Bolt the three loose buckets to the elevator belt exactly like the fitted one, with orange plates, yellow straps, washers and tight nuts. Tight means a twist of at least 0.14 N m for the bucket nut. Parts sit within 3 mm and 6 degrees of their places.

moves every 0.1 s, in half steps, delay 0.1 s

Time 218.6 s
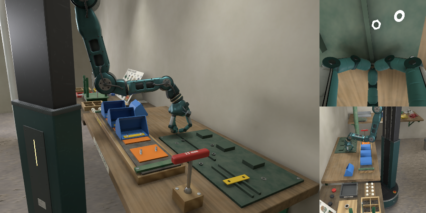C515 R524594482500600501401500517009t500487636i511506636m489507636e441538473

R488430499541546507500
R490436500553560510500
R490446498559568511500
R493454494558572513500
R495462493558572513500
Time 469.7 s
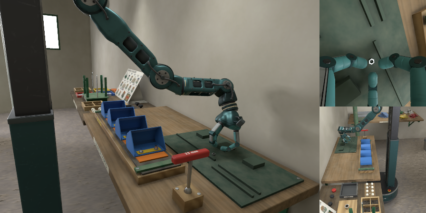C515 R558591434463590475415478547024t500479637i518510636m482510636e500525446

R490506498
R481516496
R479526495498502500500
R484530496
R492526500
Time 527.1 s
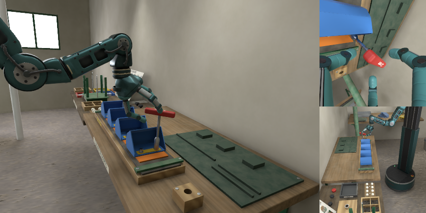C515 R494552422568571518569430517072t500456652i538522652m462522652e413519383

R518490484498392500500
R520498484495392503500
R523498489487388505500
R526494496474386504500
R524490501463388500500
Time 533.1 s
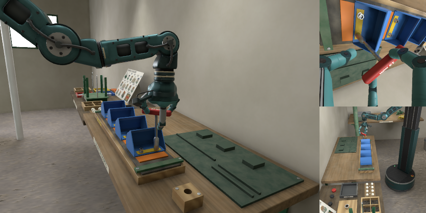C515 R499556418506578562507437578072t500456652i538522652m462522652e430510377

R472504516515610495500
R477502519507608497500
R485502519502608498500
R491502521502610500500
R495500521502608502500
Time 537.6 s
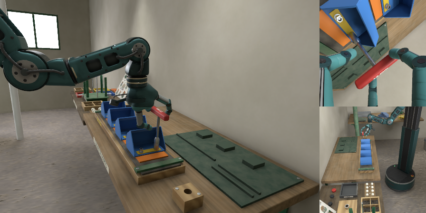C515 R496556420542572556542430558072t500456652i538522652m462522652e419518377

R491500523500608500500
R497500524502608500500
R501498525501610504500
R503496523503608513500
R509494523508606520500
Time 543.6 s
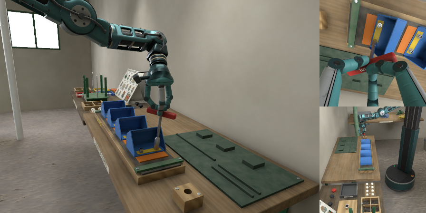C515 R500552423503600500480501598010t500483650i496498635m483510650e441483405

R492532498499494504500t500506497i508505509m510494495
R490532498499482504500t500502499i503502504m504498499
R489534495499464506500t500499500i501500500m499500500
R487534495498448508500
R488530497497450505500t500499500i504502504m499500500
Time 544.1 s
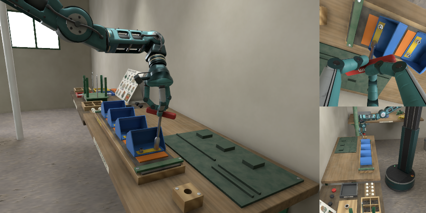C515 R499553423502600500462501592015t500481650i493496631m482510651e436493402

R495528497497460503500t500499500i506503506m499501500
R503526495499478504500t500496500i513507510m496502500
R510526492502492502500t500487501i531518519m489506501
R512526491t500482500i545526522m485509501
R510528492t500483500i549529521m490506501
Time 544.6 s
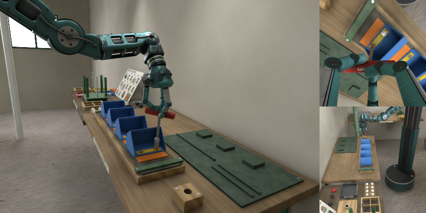C515 R499554421500600499440500580021t500474651i496498631m477513651e434496400

Rt500465501i523513520m507496499
Rt500478502i505503513m517490496
Rt500494501i500500510m519489494
Rt500508500i512507512m509495496
R496536499t500511499m502499498
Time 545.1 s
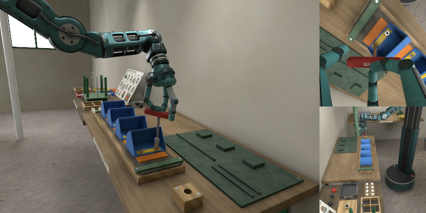C515 R501553420500600500440500580037t500441653i501501636m483510649e436495399

Rt500509499i502501511m511494497
Rt500507499i503502511m510494498
Rt500506499i499499510m514492497
Rt500509500i535520517m479512504
Ri543525518m473516504
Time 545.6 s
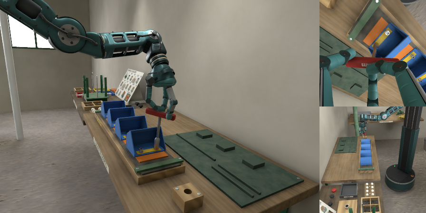C515 R501553420501600500440500580027t500456652i493496635m488507649e435495399

Ri550529519m472516503
Rt500503500i549528516m491505500
Rt500503500i557533513m502499500
Rt500503500i558534511
Ri554531510m504498500
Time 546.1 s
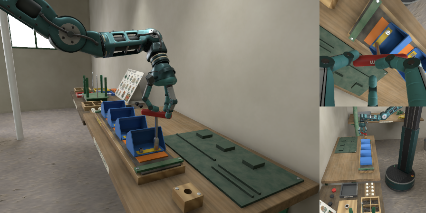C515 R502551420501600500440500580049t500461653i515509640m464521653e436495399

hold
Ri530518505
Rt500499500i491495503
Ri473484503
Ri470483501
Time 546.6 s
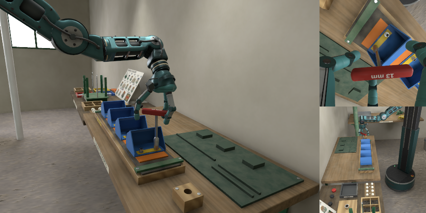C515 R501558421498600499440500580077t500463653i558533653m467519653e435496399

Ri481489499
Ri490494499
hold
R500504502
R488502499500496500500
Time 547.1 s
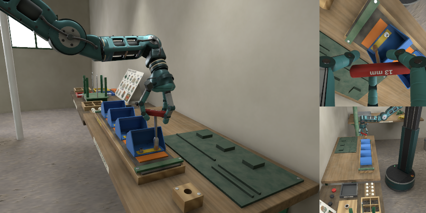C515 R500557420499600499440500580059t500463653i533519653m467519653e435496399

R478500497500492500500
R474500498500492500500
R480500499500494500500
R492500500
hold
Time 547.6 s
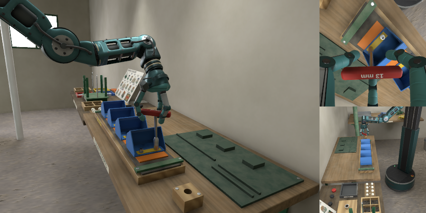C515 R495557420499600499436500577058t500463653i533519653m467519653e430502397

hold
Rt500506500i495497500m505497500
Rt500511500i490494500m509495500
R498500500t500513500i489494500m511494500
Rt500513500i489494500m511494500
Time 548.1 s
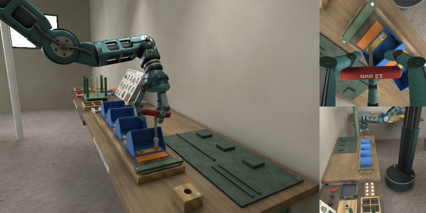C515 R496557420499600499436500577048t500468653i528516653m471517653e430502397

Rt500513500i489494500m511494500
Rt500506500m508495500
Rt500504498i494497497m506497497
Rt500506496i492495494m509495494
Rt500507496i491495494m510494494
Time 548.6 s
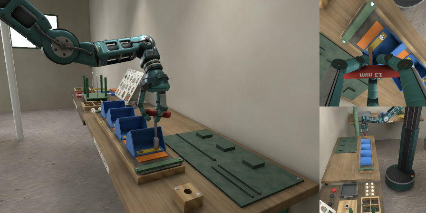C515 R496557420499600499436500577019t500483653i515508653m483510653e430502397

Rt500507497i491495496m511494495
Ri493496497
Rt500505498
R502498500t500504499i497498499m507496497
R503498505
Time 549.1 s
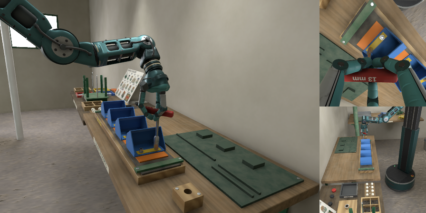C515 R495557420499600499436500577003t500490649i506504648m490506649e430502397

R506498508t500504499m505497497
R508498510500502500500i497498499m506497498
R506500510500510500500
R503500507500524500500t500504498
R500498502500530500500i496498498m506497497
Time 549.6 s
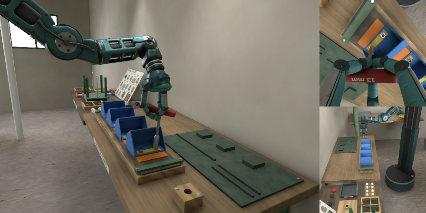C515 R497557422499600499441500580000t500491650i506503648m492505650e433497400

R498498502500526500500t500505498
R498500500500518500500
hold
Rt500503499i498499499m504498498
Rt500501500i501500501m501499500
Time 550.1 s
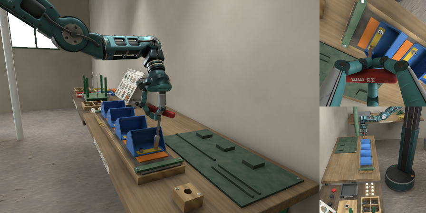C515 R497557422499600499455500589000t500491650i506503648m492505650e435494401

hold
Rt500501500
Rt500501500i501500501m501500500
R500498502t500500501
Rt500501500
R500498502
hold
Ri501500501m501500500
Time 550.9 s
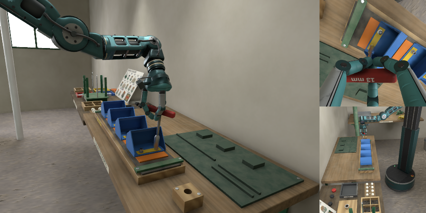C515 R497557423499600499455500589003t500490651i508504650m491505651e435494401

Rt500499500i502501501m500500501
R498496500
R498494502498498498500
R493496503495490493500i501501501m500500499
R489496504492482490500
R488498506490482490500
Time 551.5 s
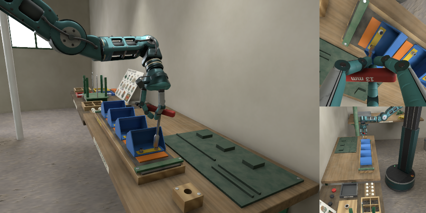C515 R496556423503600496449505586006t500489652i510506652m489506652e431498401

R491498504492486490500
R495498503495492495500
R500498500498496498500
R500500500
Rm501500500
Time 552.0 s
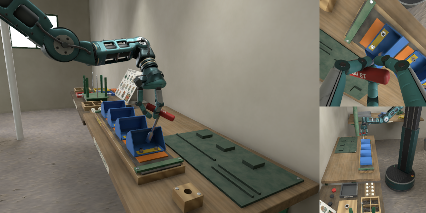C515 R495556423508599493443511581008t500489652i510506652m488507652e428501401

hold
hold
hold
hold
hold
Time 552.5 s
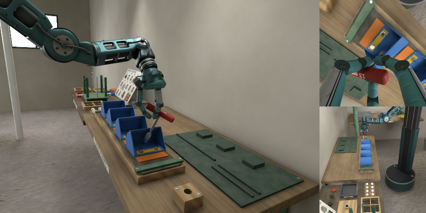C515 R495556424508599493443511582008t500489652i510506652m488507653e428501401

R500498500498502498500
R499498504497502495500
R497496505492502492500
R494496507488504489500
R494496507488504489500
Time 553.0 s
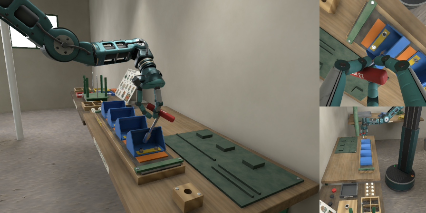C515 R495556424512599488445517582008t500489652i510506652m488507653e427501403

R496498509488504489500
R496498507489504487500
R494496507489504487500
R494496507488504489500
R496496507490504490500
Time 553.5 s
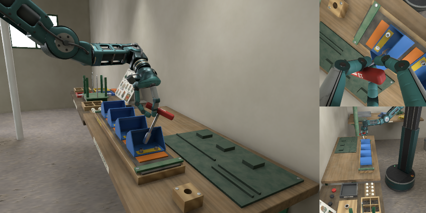C515 R494555426522595476451532581008t500489652i510506652m488507653e425499407

R497498503494502492500
R499498504495502495500
R500498502
hold
hold
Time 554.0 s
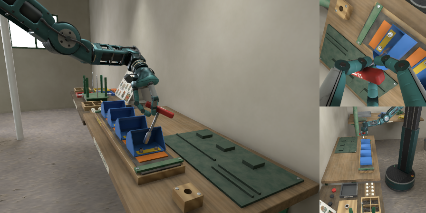C515 R493555427527592471454538580008t500489652i510506652m488507653e425497411

hold
R496500499
R493500496
R491500496
R489498495
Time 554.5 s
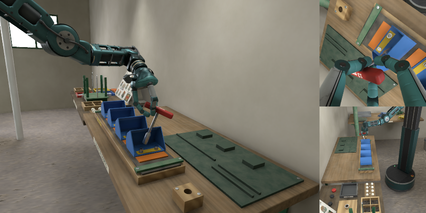C515 R493555426526592471454538580008t500489652i510506652m488507653e424498410

R487498493502500500500
R487500493
R489500493
R487498493
R487498493500500498500
